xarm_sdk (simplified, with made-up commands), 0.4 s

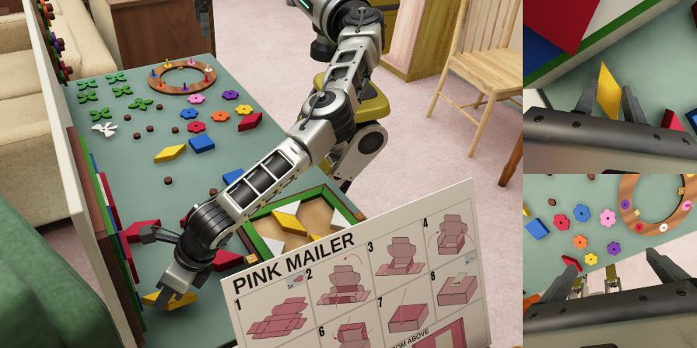R 360 -180 251, 0 0 -100, 0 -100 0, 110. L 567 569 43, 47 -10 -88, -50 -85 -17, 38. Base. Camera 516 1053 731, -20 -73 -65, -96 26 0
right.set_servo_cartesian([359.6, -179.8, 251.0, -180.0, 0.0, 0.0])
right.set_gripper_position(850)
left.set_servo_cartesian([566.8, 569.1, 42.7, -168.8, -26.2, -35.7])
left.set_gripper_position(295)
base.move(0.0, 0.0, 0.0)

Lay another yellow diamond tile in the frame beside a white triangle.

right.set_servo_cartesian([359.5, -179.8, 251.0, -180.0, 0.0, 0.0])
left.set_servo_cartesian([531.2, 560.0, 73.1, -168.6, -26.1, -54.0])
left.set_gripper_position(1)
